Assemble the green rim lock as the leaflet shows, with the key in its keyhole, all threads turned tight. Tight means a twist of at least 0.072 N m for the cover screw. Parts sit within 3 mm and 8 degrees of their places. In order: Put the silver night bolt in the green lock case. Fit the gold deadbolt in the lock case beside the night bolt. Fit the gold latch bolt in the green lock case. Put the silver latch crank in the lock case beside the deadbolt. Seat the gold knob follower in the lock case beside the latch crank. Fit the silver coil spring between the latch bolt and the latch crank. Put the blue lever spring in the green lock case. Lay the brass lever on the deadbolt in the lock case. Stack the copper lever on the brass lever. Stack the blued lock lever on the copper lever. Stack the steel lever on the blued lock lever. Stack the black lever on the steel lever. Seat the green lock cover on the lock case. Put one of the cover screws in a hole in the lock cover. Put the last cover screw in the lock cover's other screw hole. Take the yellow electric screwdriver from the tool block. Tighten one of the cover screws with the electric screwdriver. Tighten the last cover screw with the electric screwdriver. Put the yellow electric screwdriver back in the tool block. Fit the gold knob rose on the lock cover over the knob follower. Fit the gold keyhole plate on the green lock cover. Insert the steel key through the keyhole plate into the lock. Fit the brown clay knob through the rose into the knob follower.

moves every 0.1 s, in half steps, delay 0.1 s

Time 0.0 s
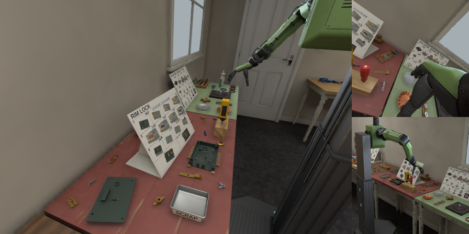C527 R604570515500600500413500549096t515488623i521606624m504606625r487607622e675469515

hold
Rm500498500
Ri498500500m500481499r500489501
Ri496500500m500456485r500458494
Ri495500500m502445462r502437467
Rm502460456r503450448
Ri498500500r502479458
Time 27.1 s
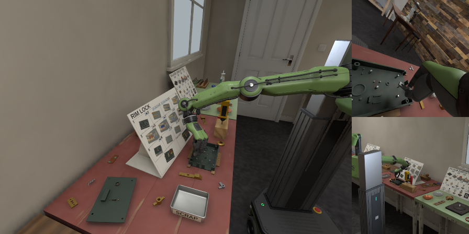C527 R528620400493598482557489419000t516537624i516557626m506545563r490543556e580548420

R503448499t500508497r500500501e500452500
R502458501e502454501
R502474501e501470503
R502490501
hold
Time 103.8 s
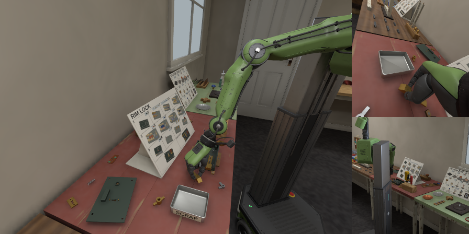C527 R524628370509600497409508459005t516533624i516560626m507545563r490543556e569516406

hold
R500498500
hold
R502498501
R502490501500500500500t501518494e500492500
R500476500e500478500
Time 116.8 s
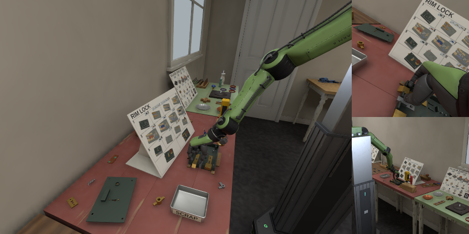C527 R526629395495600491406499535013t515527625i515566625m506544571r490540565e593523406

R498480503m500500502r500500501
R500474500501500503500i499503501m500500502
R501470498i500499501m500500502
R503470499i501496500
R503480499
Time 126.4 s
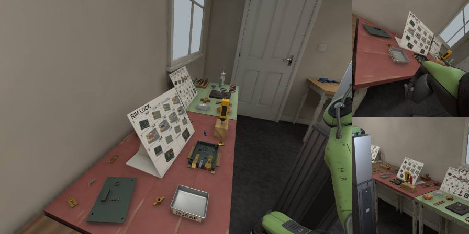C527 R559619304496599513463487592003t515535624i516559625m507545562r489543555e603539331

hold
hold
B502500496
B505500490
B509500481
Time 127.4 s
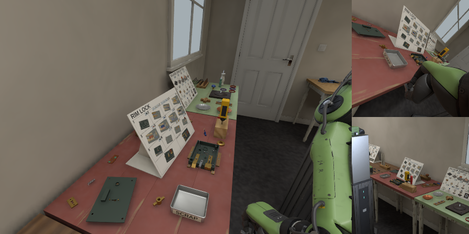C527 R550619313497599513476487596003t515535624i516559625m507545562r489543555e597539333

R500500500 B530498441
B534498434
R499502502 B536498430
B538498425
B540497420
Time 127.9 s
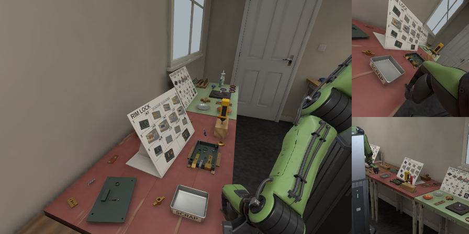C527 R538619330501599513499487599003t515535624i516559625m507545562r489543555e589539338

B541497417
B542497414
B543496413
B544496411
B545496412
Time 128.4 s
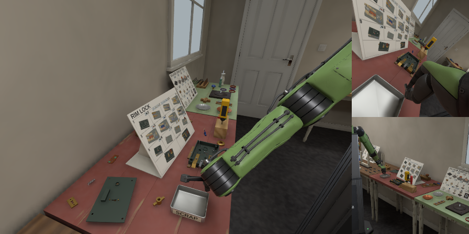C527 R530619356505599512529487595003t515535624i516559625m507545562r489543555e580539349

B545496413
B544496413
B543496415
B542496417
B540496420
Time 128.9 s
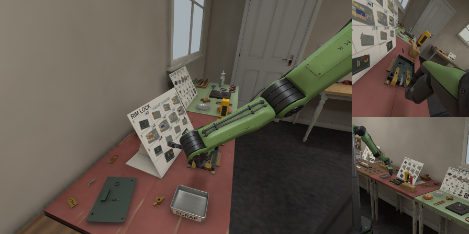C527 R529619385509599510559487580003t515535624i516559625m507545562r489543555e575539360

B538497424
B536497429
B534497434
B531497438
B528498445
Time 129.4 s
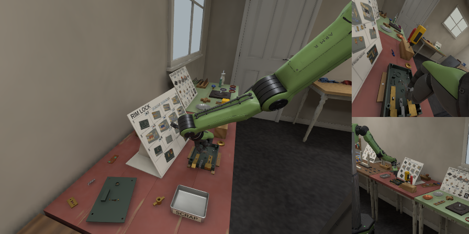C527 R535619406511599508577487562003t515535624i516559625m507545562r489543555e573539371

B525498452
R501498498 B522498459
B518499466
B514499473
B510499480
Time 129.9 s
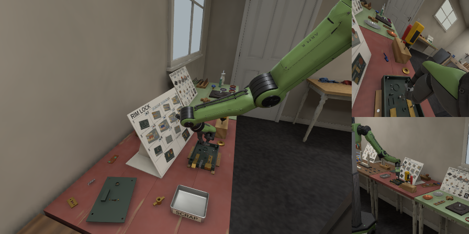C527 R539619415512599506584487553003t515535624i516559625m507545562r489543555e573539377

B506499485
R500498500
hold
hold
hold
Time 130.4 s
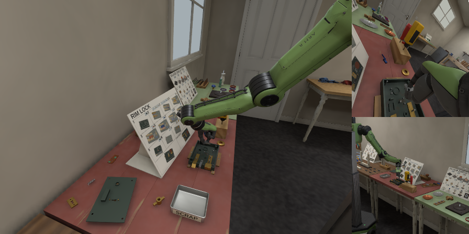C527 R540619417512599506585487551003t515535624i516559625m507545562r489543555e573539378

hold
hold
hold
hold
hold
R496506495499504502500 B500500500
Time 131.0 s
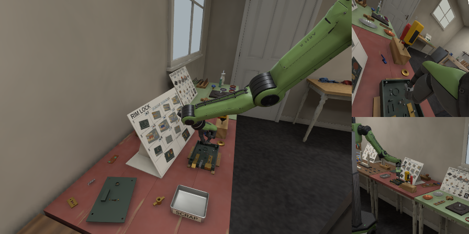C527 R541619418512599506585487550003t515535624i516559625m507545562r489543555e574539378

R491514488499506502500
R488528484498508503500
R491538488499508506500
R495536493497506505500
R499528497497502505500
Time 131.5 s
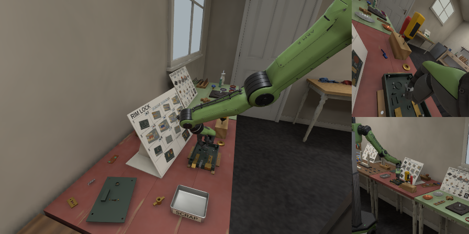C527 R539627415508600503589491545003t515535624i516559625m507545562r489543555e566538375

R500518500
R500512500498500503500
R500506500
hold
hold
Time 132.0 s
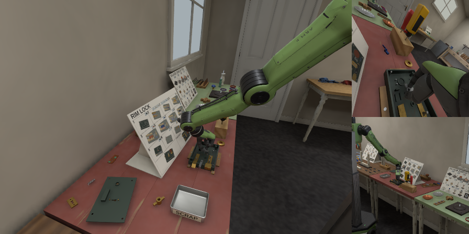C527 R539629415506600502589493545003t515535624i516559625m507545562r489543555e564537374

Rt502510497i501492498
hold
hold
hold
hold
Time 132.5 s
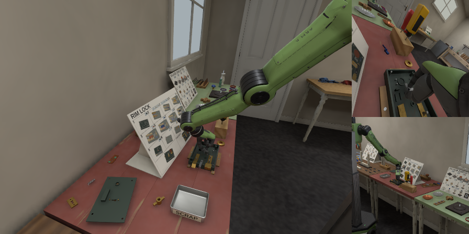C527 R539629415506600502589493545002t516536624i515560626m507545562r489543555e564537374

hold
R503500499502502501500
hold
R503502499500500500500t500508498i502490497
R501504498
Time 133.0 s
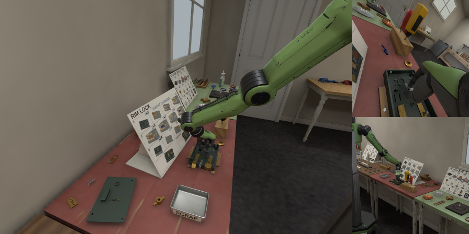C527 R539629415506600503589493545002t516536624i516560626m507545562r489543555e564537374

R501504498
R500504500
R500504500499500502500
R500506500
R500506500
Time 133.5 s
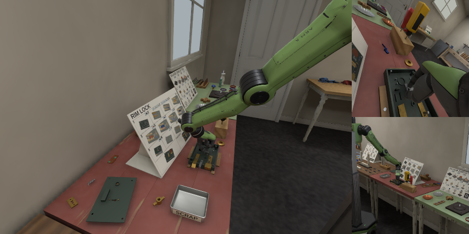C527 R539630415505600502589494545002t516535624i516560626m507545562r489543555e563536374

R502504501
hold
hold
Rt500507498i501493498
Rt500502499i500498499
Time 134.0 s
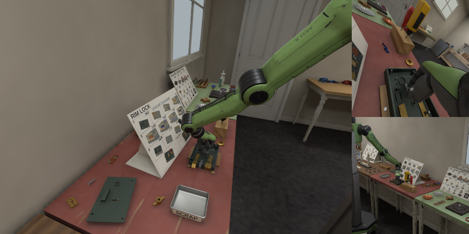C527 R539631415505600502589495545002t516535624i516560626m507545562r489543555e562536374

Rt500499500i500501500
Rt500498500i500502500
Rt500497500i500503500
Rt500496500i499504500
Rt500497500m500500501r500500501
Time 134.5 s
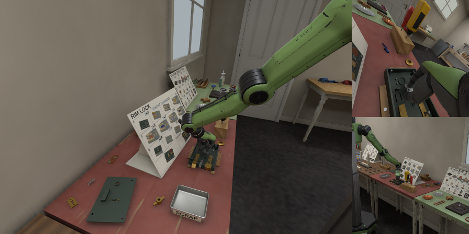C527 R540631415505600502589495545008t515531624i516563626m507545562r489543555e562536374

Rm500500502r500498505
Rt500499500m500498507r500499505
R498496499m500497506r501499505
R498490499503500499500m499499507r501499505
R498482499504500498500r500499505
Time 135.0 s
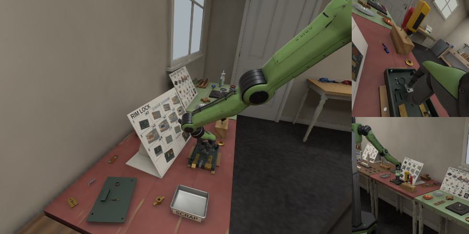C527 R539630415505600502589494545009t515530624i515565626m507543570r490541562e563537374

R501474498505500496500m500501504r500499504
R501470498505500496500
R501470498505500496500m500500502
R500480500
R500492500
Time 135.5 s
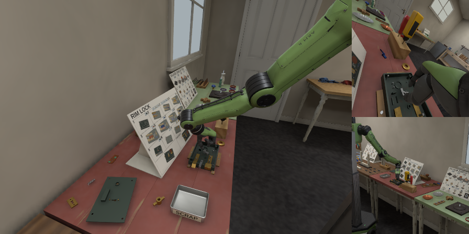C527 R539624415508599506589490545010t515530624i515565626m506543574r490540566e570539376

hold
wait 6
R502500501
R505500503
R509502505501500498500
R510504503
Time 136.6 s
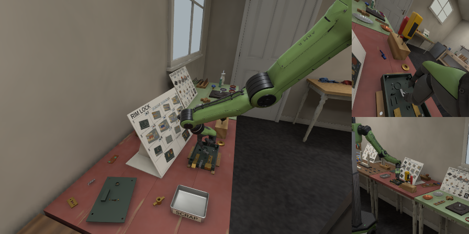C527 R540624415509599506589489545010t515530624i515565626m506543574r490540566e570539376

R508508502
R507510504
R505510503
R503510502499500502500
R502512501
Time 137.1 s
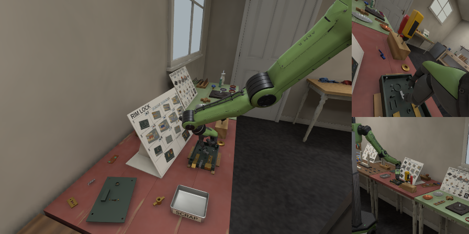C527 R542626416509599506589489545010t515530624i515565626m506543574r490540566e570539376

R500512500499500502500
R502510501499500502500
R500508500
R500508500499500502500
R500508500
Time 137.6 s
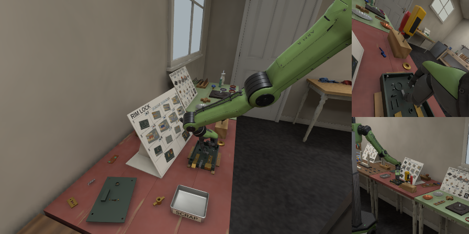C527 R542629416507600505589491545010t515530624i515565626m506543574r490540566e568538375

R500508500499500502500
R500506500
R500506500
hold
R500500500500500500500
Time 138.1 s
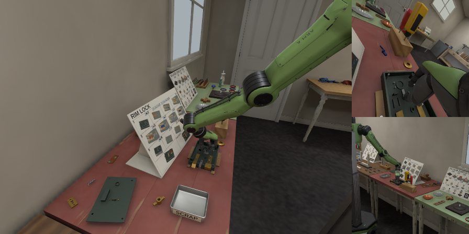C527 R542630416506600504589492545010t515530624i515565626m506543574r490540566e566538375

Rt500499501
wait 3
R501496498
R501492498501500498500
R500486500502500497500
R500480500504500498500
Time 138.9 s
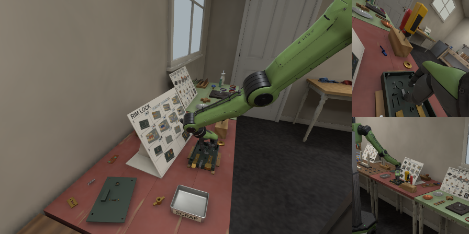C527 R542629416507600505589491545011t515529625i515565626m506543574r490540566e568538375

R500474500504500498500
R501474498504500498500
R500482500502500497500
hold
hold
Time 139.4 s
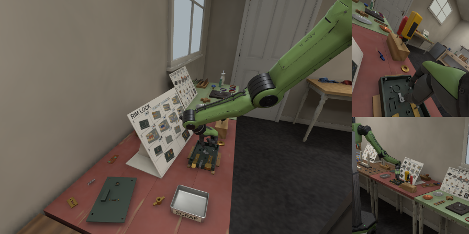C527 R542624416509599507589488544011t515529625i515565626m506543574r490540566e571539376

hold
hold
R501500498t500499500i500501500m500500501
Rt500491501i500511501m499501509
Rt500476502i502525502m498514535
Rt500466499i505533499m499543547
